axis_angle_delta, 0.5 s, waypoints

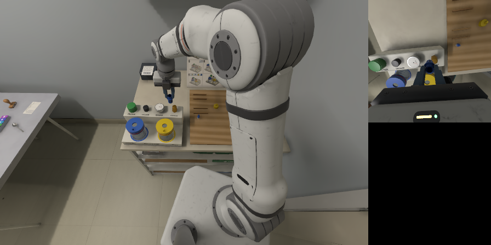R 407 402 225, 0 -1 -100, 29 -96 1, 21. Base. Head 20 57. Camera -11 174 717, 51 19 -84, 35 -94 0

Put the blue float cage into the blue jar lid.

position: -15.8 12.5 -1.6; gripper: 0.0
base: 0.0 0.0 0.0
